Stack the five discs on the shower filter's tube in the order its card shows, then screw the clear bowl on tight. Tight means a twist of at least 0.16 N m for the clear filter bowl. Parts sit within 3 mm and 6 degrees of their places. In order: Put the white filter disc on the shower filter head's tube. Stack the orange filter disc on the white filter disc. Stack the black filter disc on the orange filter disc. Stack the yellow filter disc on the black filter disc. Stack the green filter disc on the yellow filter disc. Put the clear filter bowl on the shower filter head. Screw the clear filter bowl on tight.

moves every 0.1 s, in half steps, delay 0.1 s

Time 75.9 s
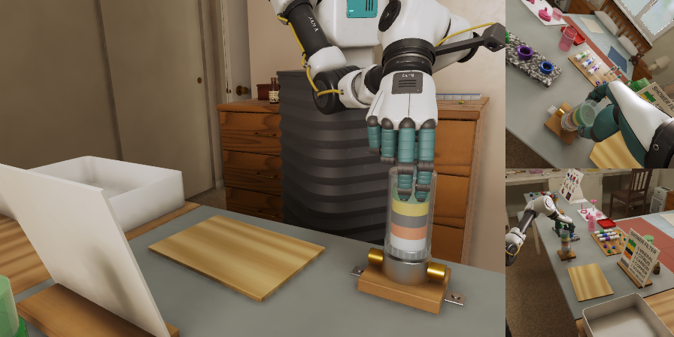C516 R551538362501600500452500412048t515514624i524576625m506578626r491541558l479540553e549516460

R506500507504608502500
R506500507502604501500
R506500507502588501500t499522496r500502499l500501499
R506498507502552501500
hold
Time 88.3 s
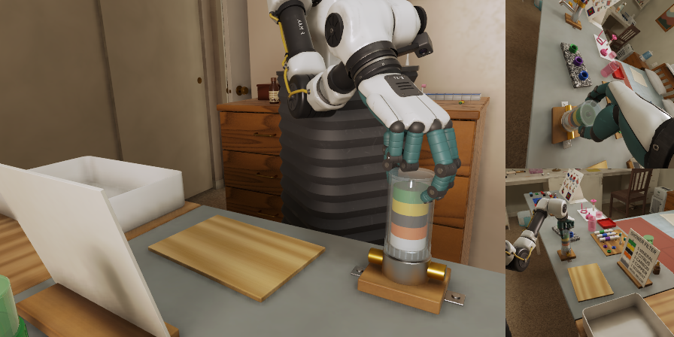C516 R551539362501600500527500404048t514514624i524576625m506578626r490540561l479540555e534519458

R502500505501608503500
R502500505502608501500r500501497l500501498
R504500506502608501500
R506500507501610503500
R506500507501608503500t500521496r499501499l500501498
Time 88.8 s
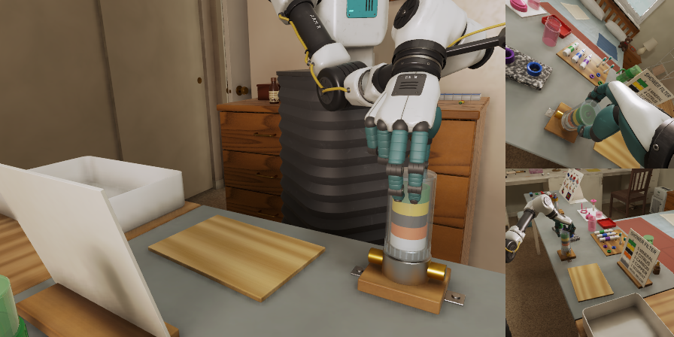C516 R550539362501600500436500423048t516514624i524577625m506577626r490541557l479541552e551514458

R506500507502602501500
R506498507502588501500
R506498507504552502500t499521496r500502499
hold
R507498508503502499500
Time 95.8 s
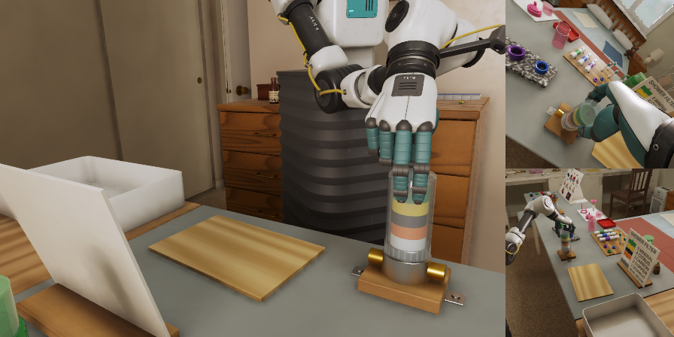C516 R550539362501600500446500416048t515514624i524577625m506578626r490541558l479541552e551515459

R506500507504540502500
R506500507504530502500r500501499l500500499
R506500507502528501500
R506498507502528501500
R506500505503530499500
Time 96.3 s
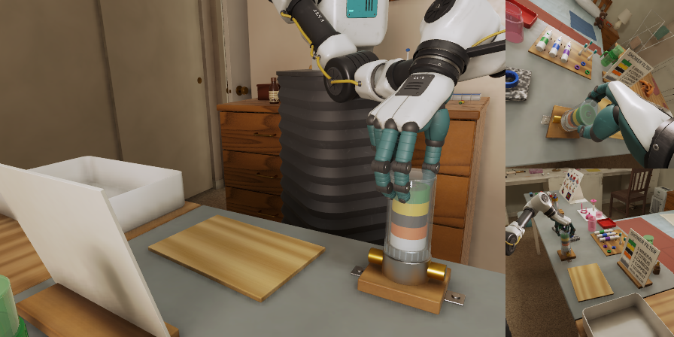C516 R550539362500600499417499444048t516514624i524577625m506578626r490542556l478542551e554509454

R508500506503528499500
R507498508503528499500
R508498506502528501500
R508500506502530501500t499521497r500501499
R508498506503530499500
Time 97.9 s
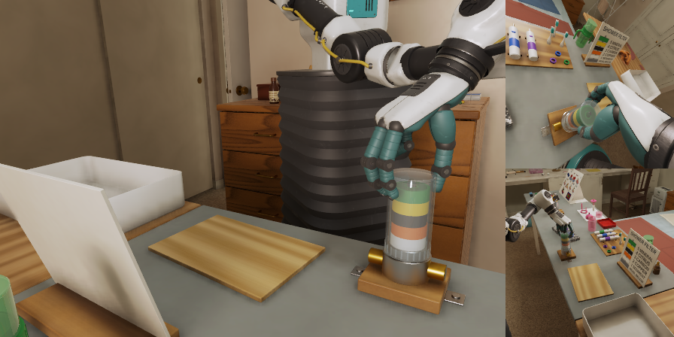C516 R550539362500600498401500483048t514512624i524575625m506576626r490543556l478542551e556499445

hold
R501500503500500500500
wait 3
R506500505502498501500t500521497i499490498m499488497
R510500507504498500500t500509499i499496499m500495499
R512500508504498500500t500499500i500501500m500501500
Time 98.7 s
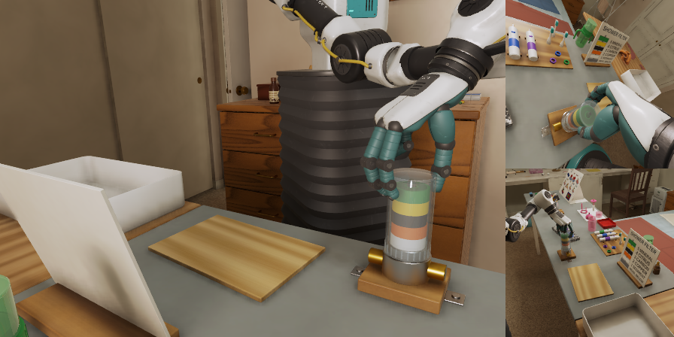C516 R550539362500600498401500483048t515512624i524575625m507576626r490543556l478542551e556499445

R510500507502494501500t500496500i500502500m500502500
R508502506500482500500t499494500i500503500m500503500
R506502505500466500500t500493500i499508500m500507499r500499504l500499503
R505502502500444500500t500497500i499508500m499507499r500499503
R504502502500426500500i499507500r500498507l501498506
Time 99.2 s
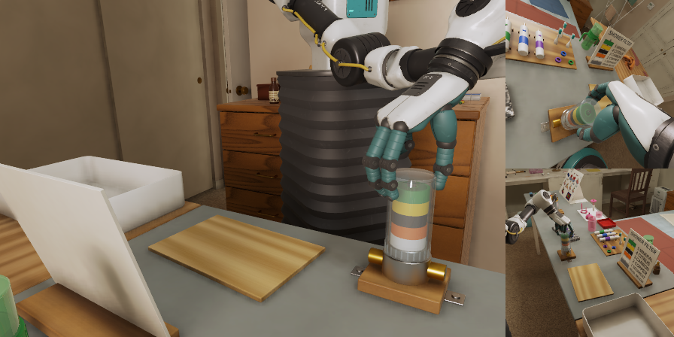C516 R551539363500600500404500471060t515508624i524582625m507583626r490543556l478541551e556502448

R499500502500418500500t500501500i500501500m500501500r500499504l501499504
R499500502500420500500m500499500l500500503
R499500502500418500500i500498500r500500502l500500502
R501502503500422500500r500500502
R499500502497450501500r500500502
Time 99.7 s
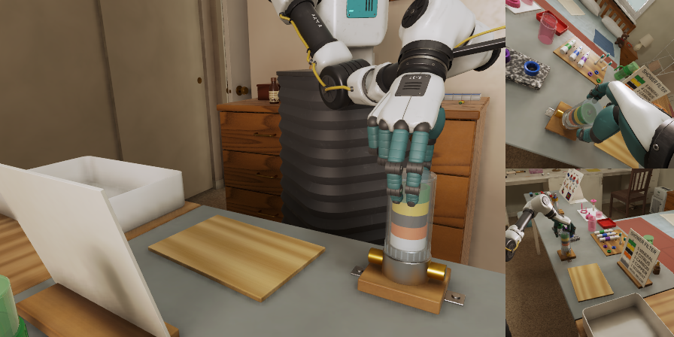C516 R551539363500600501446501416065t515507624i524587625m506587625r490541563l478540557e551514459

Rr500500502l501500501
R502500501500498500500
Rl501500501
hold
Rt500505500i500495500m500495500r500499501
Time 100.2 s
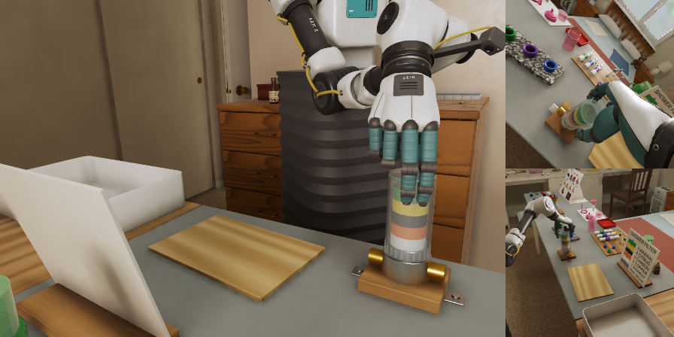C516 R551539363500600500466500406064t515507624i524586625m506587625r490541565l479539559e548517461

hold
Ri500495500m500495500
Rt500504500i500495500m500495500
R501502503500508500500t500504500i500495500m500501500
R501502503500520500500t500504500i500501500m500501500
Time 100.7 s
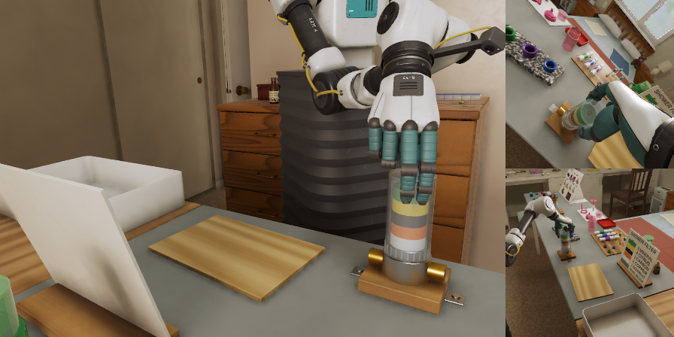C516 R551539363500600500465500406053t515513624i524581625m506582625r490540566l479539559e548517460

R503502503500528500500t500504500i500501500
R503502503500530500500i499497500m500497500
R501500503500532500500t502511498i499491499m500492498r500500498l500500498
R502500501500532500500t502519496i499486498m500487497r500500497
R501500503500532500500t502521496i499485498r500500497l500500497
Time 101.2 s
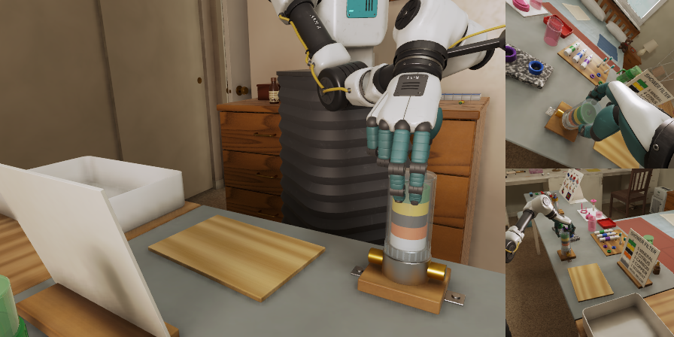C516 R551539363500600500442500418050t515516624i524581625m506582625r490540565l479540558e551514459

R501500503500532500500t502522496i498485498m500487498r500500497
R501500503500532500500r500500497l501501498
R503500503499532502500r500500497l501501498
R503500503500532500500r500500497l500501498
R503500503500532500500
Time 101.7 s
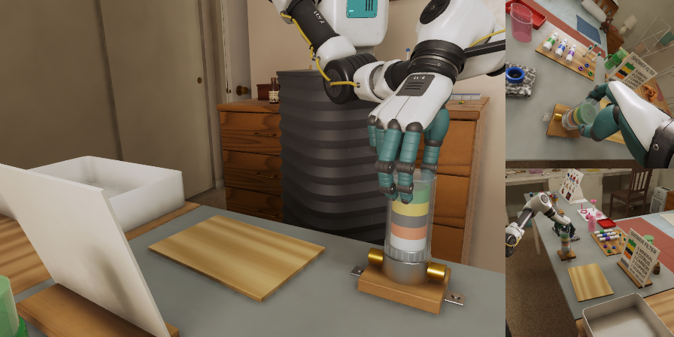C516 R551539362500600500422500438048t515517624i524580625m506581625r490540561l479540555e554510455

R503500503502532501500r500501497l500500498
R502500505502532501500
R502500505500532500500l500501498
R502500505500532500500
R502500505500534500500r499501499
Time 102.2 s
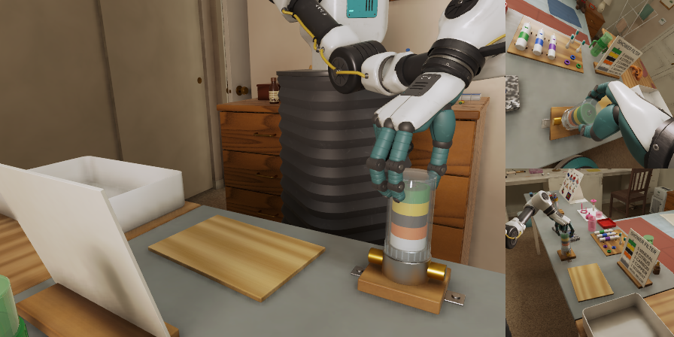C516 R551539362500600500407500463048t514517624i525580625m507581625r490541557l478541552e556504450

R502500505500534500500
R502500505500526500500
Rt504522496r500501499l500500499
R501500507
R501500503500500500500
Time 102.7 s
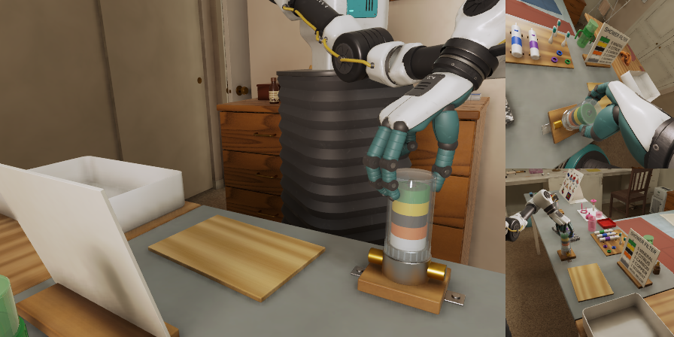C516 R551539362500600500402500482049t513516624i525580625m507581625r490542556l478542551e557498445

hold
Rt506522496r500501500
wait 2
Rt506520496i498488498m499489497
Rt503509499i499494500m499495499
Rt500499500i500501500m500501500
Rt500497500i500503500m500503500
Rt500496500i500504500m500504500
R501498503t501486500i499512500m500512500r500499502l500499501
R501484503t501486500i499512500r500500504l501498505
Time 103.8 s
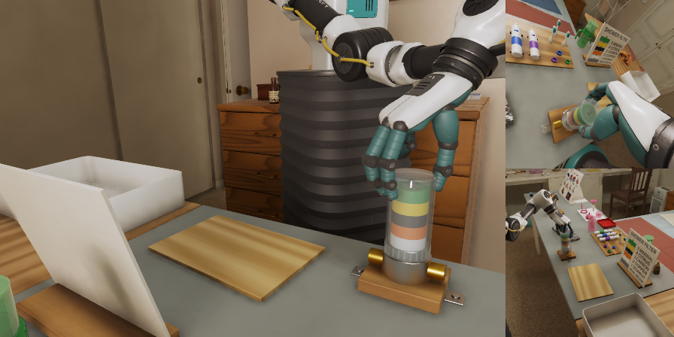C516 R551539362500600500402500482055t513513624i525582625m507584625r490543556l478542551e557498445

R502468501t501490500i499508500m500507500r500499504l500499504
R502446501r500498506l500499503
R501430503t501499500r500498505l501498503
R501428503t501500500r500499504l501498503
R501440503
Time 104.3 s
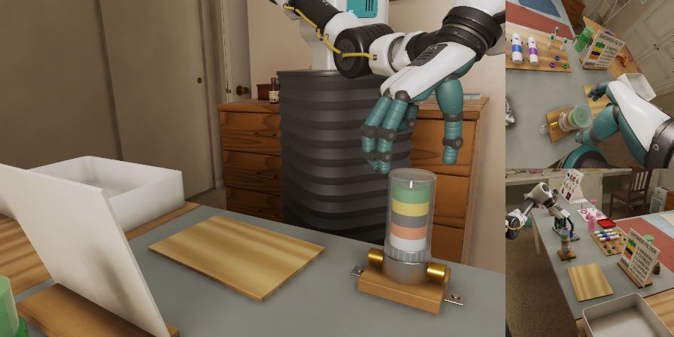C516 R551528362500600499402500482078t514500624i524593626m507594626r490540563l478539556e558496444

R501456503r500500502l500500502
R501470503
R501486503l500501501
Rl500501501
hold
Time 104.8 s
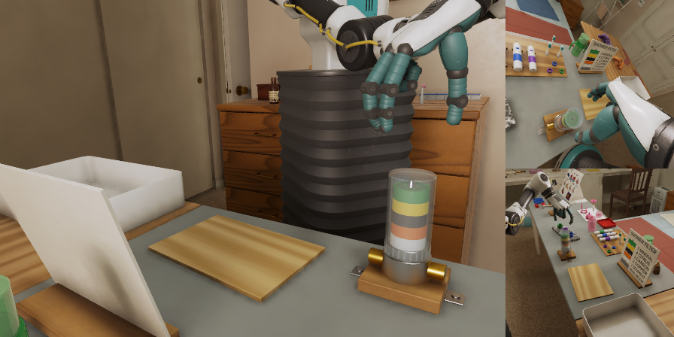C516 R551518362500600500402500482078t515500624i524593626m507594626r490540566l478538559e558493442

hold
hold
hold
hold
hold
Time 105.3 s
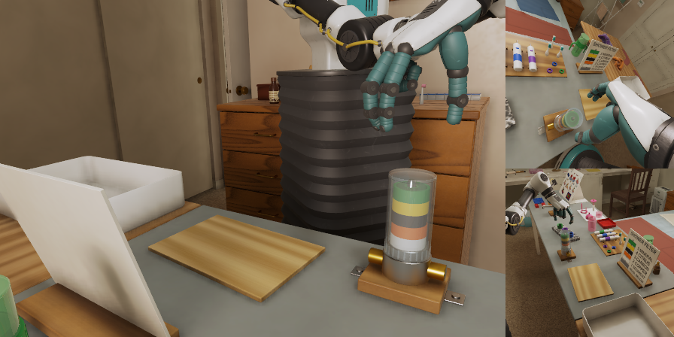C516 R551518362500600500402500482078t515500624i524593626m507594626r490540566l478539560e558493442

hold
hold
hold
hold
hold
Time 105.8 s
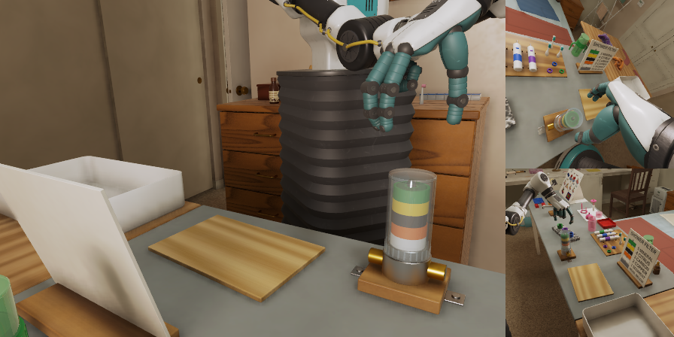C516 R551518362500600500402500482078t515500624i524593626m507594626r490540566l478539560e558493442

done
